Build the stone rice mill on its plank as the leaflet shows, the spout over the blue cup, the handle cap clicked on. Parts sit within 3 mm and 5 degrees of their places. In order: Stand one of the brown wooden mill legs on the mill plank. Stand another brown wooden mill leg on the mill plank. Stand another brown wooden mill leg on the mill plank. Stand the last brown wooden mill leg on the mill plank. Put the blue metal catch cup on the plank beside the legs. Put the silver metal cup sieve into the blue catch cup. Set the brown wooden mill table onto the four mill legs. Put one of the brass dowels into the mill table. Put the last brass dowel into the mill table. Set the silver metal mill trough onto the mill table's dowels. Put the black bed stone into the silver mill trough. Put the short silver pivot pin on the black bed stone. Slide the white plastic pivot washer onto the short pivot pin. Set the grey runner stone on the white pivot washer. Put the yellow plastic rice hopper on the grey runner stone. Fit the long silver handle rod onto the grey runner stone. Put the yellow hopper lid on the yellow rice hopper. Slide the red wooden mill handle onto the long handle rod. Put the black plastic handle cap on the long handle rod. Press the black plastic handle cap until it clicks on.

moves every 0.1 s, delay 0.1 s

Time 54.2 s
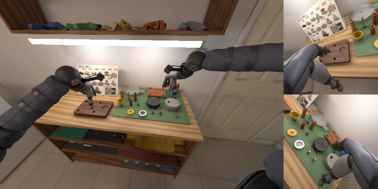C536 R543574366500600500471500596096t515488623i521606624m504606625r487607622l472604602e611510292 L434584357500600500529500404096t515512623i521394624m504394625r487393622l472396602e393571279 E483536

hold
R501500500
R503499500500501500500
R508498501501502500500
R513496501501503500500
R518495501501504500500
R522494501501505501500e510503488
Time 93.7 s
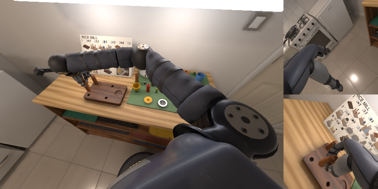C552 R411605355500600499472501596019t515529624i524562625m507564626r490543556l478541551e501553337 L364588217500600500589500453096t515512623i521394624m504394625r487393622l472396602e422526134 E466552

R487523503501497501500
R497514502
R501505501500499501500
hold
hold
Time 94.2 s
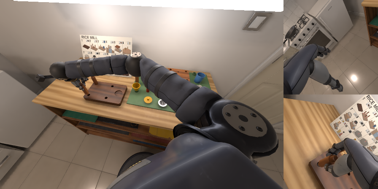C552 R410610355499600500469500595019t515529624i524562625m507564626r490543556l478541551e499556336 L364588217500600500588500453096t515512623i521394624m504394625r487393622l472396602e422526134 E466552

hold
hold
R500502500
R500504500501501499500
R499505500
R499504500501500499500
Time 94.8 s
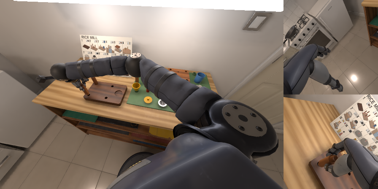C552 R409611356500600501470500595019t515529624i524562625m507564626r490543556l478541551e498557335 L364588217500600500588500453096t515512623i521394624m504394625r487393622l472396602e422526134 E466552

R500505501
R501505502
R501505501
R501504500
R500505499
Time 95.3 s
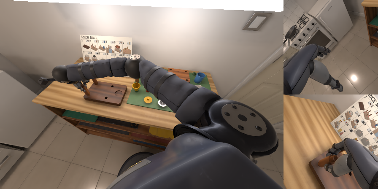C552 R410614356501600501470499595019t515529624i524562625m507564626r490543556l478541551e498559335 L364588217500600500588500453096t515512623i521394624m504394625r487393622l472396602e422526134 E466552

R500505500
R500505500
R500505500
R500504500
R500503500
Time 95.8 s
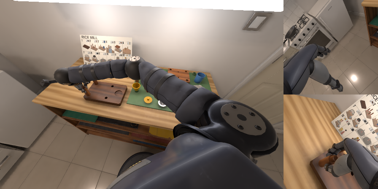C552 R409617356501600501470499595019t515529624i524562625m507564626r490543556l478541551e498560334 L364588217500600500588500453096t515512623i521394624m504394625r487393622l472396602e422526134 E466552

R500502500
hold
R500502500
hold
hold
R500500500
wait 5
R500500500
hold
Rt503520493i497489496m499490496
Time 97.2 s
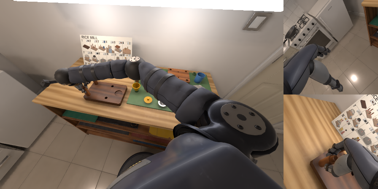C552 R409617356501600501470499595019t515529624i524562625m507564626r490543556l478541551e498560334 L364588217500600500588500453096t515512623i521394624m504394625r487393622l472396602e422526134 E466552

Rt501506499i499497499m500497499
Rt500499500i500501500m500501500
Rt500498500i501502500m501502500
Rt500497500i500503500m500503500
Rt500497500i500505500m500504500
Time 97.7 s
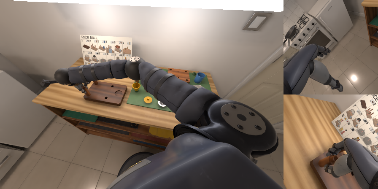C552 R409617356501600501470499595025t515526624i525565625m507567626r490543556l478541551e498560334 L364588217500600500588500453096t515512623i521394624m504394625r487393622l472396602e422526134 E466552

Rt500494500i500508500m500507500r500498504l500499504
Rt500496500i500506500r500499503l500499503
Rm500503499r500498507l501498506
Ri499501500
Rr500499505l501499504
